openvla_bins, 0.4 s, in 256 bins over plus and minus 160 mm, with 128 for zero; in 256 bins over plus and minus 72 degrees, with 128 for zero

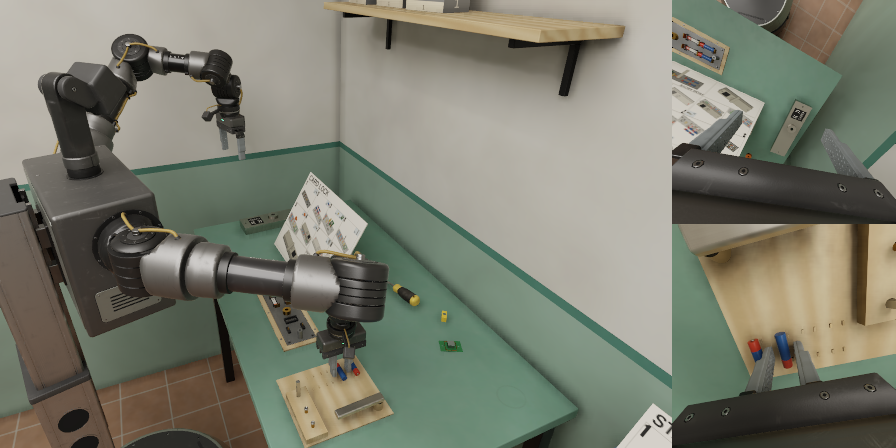R 12 358 1127, -1 88 48, -91 19 -36, 28. L -339 -241 1502, -1 88 48, -62 -38 69, 110. Base. Camera 874, 1 -88 -48

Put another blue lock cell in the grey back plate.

128 128 128 128 128 128 0 128 128 128 128 128 128 255 128 128 128
